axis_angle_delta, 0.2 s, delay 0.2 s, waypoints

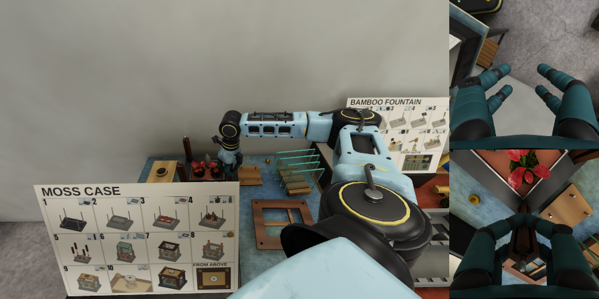R 430 -326 135, 1 1 -100, 10 -99 -1, 0, tips 19 -6 129, 19 4 130, -19 5 130, -19 -6 130. L 444 394 252, 0 0 -100, 10 100 0, 36, tips 19 26 131, 19 -26 131, -19 -26 131, -19 26 131. Base. Head -39 44. Camera 116 -50 653, 56 -45 -70, -62 -78 0

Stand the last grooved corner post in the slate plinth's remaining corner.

right position: -0.1 0.3 0.0; rotation: -0.19 0.98 -0.06 0.9; thumb: -0.1 1.4 -0.7; index: 0.2 -2.3 -1.4; middle: 0.2 -2.5 -1.6; ring: 0.2 2.5 -1.6
left position: 0.0 -0.1 0.1; thumb: 0.0 0.0 0.0; index: 0.0 0.0 0.0; middle: 0.0 0.0 0.0; ring: 0.0 0.0 0.0
base: 0.0 0.0 0.0
